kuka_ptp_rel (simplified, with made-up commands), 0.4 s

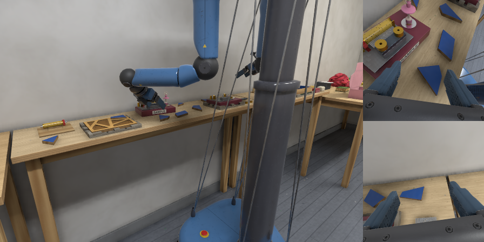R joints 60 -8 110 49 -76 116, 414 -467 171, 82 5 -57, 6 -100 -1, 94. L joints 43 -10 98 45 -105 74, 350 259 74, 26 -69 -67, -93 -36 0, 82. Torso joints 830. Base. Camera -558 758 325, 77 -56 -31, -59 -81 0

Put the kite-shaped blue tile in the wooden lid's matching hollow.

R: PTP_REL {A1 0.10, A2 0.09, A3 -0.15, A4 0.07, A5 -0.06, A6 -0.08}
L: PTP_REL {A1 -3.21, A2 1.18, A3 -4.74, A4 -1.05, A5 -1.72, A6 -7.35}
